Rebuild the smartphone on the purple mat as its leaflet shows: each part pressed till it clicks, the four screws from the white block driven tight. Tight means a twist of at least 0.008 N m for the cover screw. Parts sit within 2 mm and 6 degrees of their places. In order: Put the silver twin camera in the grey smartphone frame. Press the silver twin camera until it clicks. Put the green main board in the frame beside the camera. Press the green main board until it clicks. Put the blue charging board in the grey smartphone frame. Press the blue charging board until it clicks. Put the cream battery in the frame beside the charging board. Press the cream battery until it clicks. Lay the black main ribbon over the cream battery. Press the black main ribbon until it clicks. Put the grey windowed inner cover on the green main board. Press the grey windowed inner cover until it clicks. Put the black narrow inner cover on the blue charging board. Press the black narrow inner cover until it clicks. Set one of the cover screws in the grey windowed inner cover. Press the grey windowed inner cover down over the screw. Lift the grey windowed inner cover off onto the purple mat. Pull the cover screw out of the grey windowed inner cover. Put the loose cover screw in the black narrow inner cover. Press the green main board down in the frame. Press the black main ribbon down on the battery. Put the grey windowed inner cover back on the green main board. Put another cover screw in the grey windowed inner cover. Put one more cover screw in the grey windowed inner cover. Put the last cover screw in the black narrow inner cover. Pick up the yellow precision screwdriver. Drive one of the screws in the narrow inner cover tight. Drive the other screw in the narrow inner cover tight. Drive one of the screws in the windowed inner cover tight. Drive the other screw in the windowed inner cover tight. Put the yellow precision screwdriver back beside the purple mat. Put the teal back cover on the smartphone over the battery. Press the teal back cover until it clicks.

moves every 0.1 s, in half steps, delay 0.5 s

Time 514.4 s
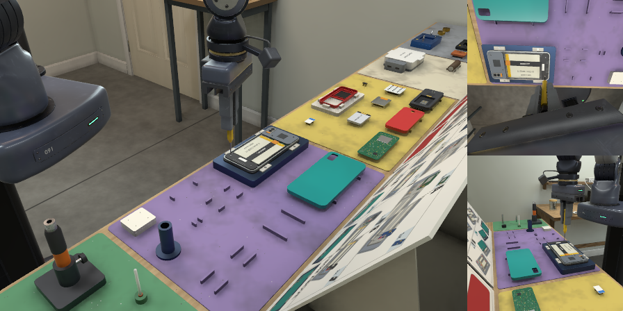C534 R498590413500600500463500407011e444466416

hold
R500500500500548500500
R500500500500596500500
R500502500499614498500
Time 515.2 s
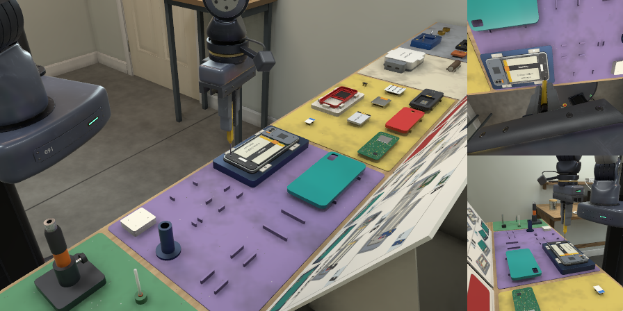C534 R498590414500600500440500420011e444467416

R499500498500614500500
R499500498500614500500
R499500498500616500500
R499500496500614500500
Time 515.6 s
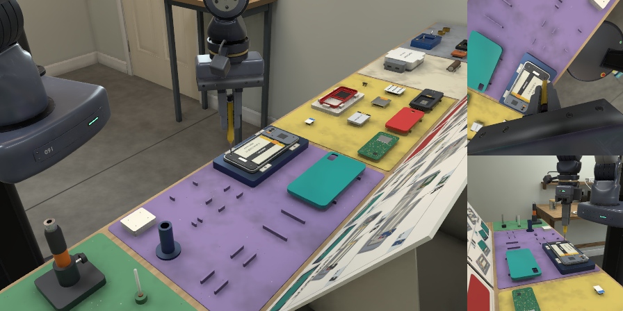C534 R498590414500600500400500494011e444467416

R499500496502614499500
R499500496502614499500
R497500497500614500500
R497500499500616500500
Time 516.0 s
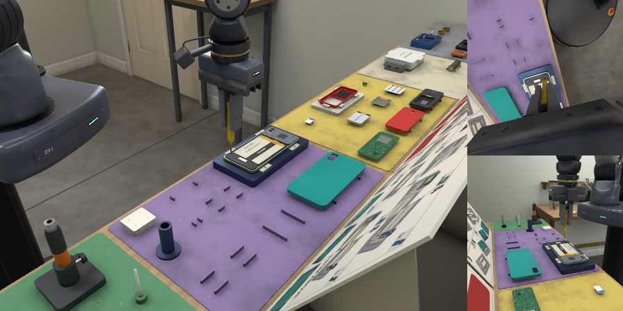C534 R499590413500600500432500573011e444467416

R497500499500616500500
R497500499500616500500
R496500499500614500500
R496500499499616498500
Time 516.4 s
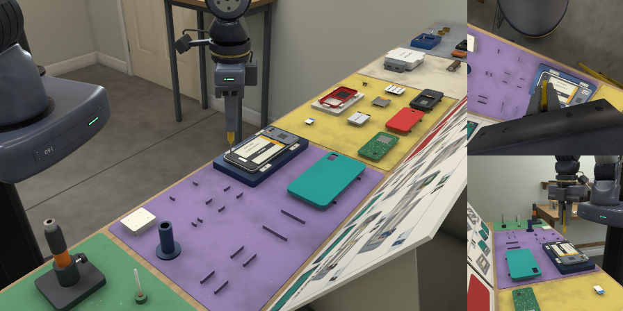C534 R499590413500600500513500599011e444467416

R496500499499614498500
R496500499500614500500
R496500499502614499500
R496500501500614500500
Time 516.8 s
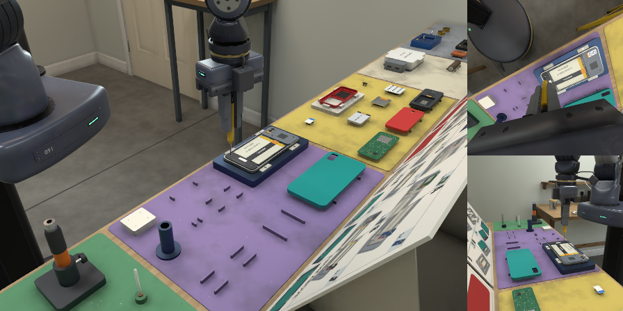C534 R498590413499600500585501553011e444467416

R498500501500612500500
R498500501500614500500
R498500501500606500500
R498500501500568500500
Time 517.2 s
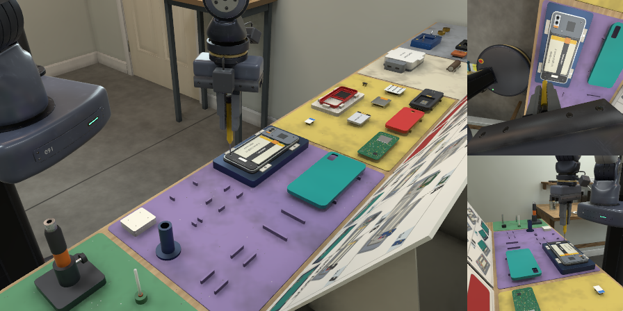C534 R498590413500600500595500468011e444467416

hold
R497500499500504500500
hold
hold
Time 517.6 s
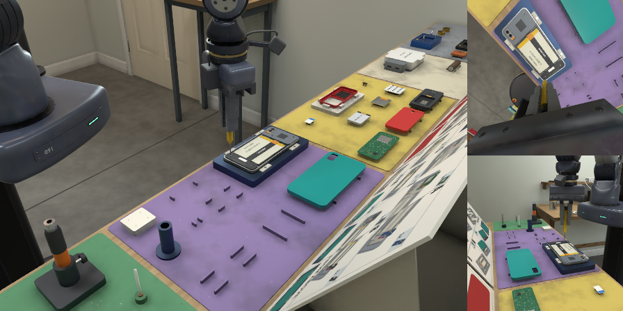C534 R498590413500600500537500407011e444467416

hold
R497498499
R497496499500492500500
R499496498500450500500
